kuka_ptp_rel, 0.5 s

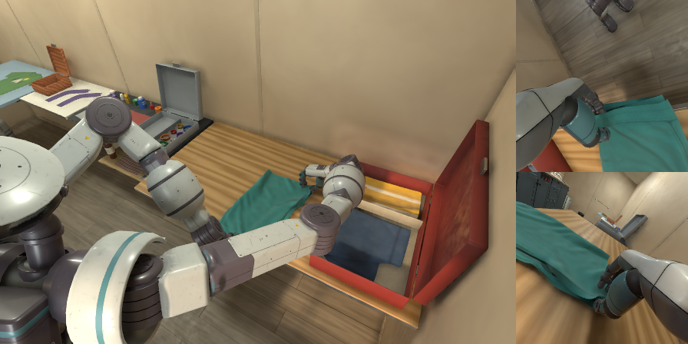R joints 93 57 -75 41 139 -72 -93, 799 -602 33, 11 21 -97, 48 85 24, 26, tips 21 35 153, 30 81 155, 6 81 154. L joints 139 -21 -127 112 57 -40 -37, 460 -325 39, 77 -35 -53, 60 11 80, 27, tips 21 -34 153, 30 -81 155, 6 -81 155. Torso joints 436. Base. Camera -166 -512 1006, 73 11 -67, 11 -99 -4

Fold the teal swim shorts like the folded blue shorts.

R: PTP_REL {A1 0.73, A2 1.02, A3 -0.15, A4 -0.16, A5 -0.23, A6 -1.61, A7 0.38}
R: GRIP(39.4)
R: SET_thumb({thumb_x 0.0, thumb_y -6.7, thumb_z -0.1})
R: SET_index({index_x -0.1, index_y 6.1, index_z 0.0})
R: SET_middle({middle_x 0.0, middle_y 7.2, middle_z 0.0})
L: PTP_REL {A1 -4.85, A2 2.67, A3 2.73, A4 3.12, A5 -2.21, A6 -6.57, A7 -0.73}
L: GRIP(31.8)
L: SET_thumb({thumb_x -0.2, thumb_y 3.4, thumb_z 0.0})
L: SET_index({index_x 0.0, index_y -3.4, index_z 0.0})
L: SET_middle({middle_x 0.0, middle_y -3.4, middle_z 0.0})
SET_torso({t1 7.0})
